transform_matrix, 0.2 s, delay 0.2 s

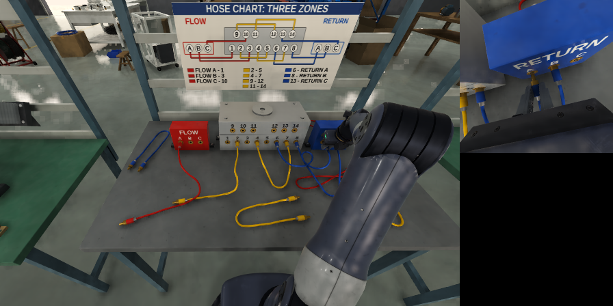R 618 -268 57, 48 0 -88, 0 -100 0, 15. Base. Head 0 44. Camera 24 152 585, 72 0 -69, 0 -100 0
matrix: 0.878 -0.002 0.478 0.618 -0.002 -1.000 0.000 -0.268 0.478 0.000 -0.878 0.057; gripper: 0.015
base: 0.000 0.000 0.000
head: -0.002 0.762

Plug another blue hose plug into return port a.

matrix: 0.876 -0.002 0.483 0.628 -0.002 -1.000 0.000 -0.268 0.483 -0.001 -0.876 0.057; gripper: 0.000
head: -0.004 0.763
